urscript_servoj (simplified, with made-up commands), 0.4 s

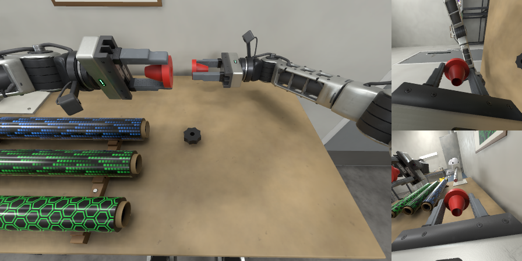R joints 70 27 -83 57 -7 60 -103, 561 -3 119, 0 100 0, 100 0 0, 55. L joints 94 62 -106 114 11 39 -35, 393 58 215, 0 -100 -1, 27 1 -96, 55. Torso joints 321. Base. Head 0 51. Camera 116 0 388, 63 0 -78, 0 -100 0
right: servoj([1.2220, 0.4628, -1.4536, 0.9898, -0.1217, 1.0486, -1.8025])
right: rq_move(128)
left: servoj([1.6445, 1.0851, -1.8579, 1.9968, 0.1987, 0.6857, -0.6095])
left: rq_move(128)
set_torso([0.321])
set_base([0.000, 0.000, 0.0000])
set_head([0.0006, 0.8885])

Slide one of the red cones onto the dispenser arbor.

right: servoj([1.2346, 0.4546, -1.4535, 1.0026, -0.1252, 1.0264, -1.7858])
right: rq_move(151)
left: servoj([1.6441, 1.0845, -1.8585, 1.9957, 0.1976, 0.6875, -0.6099])
left: rq_move(151)
set_head([0.0023, 0.8872])
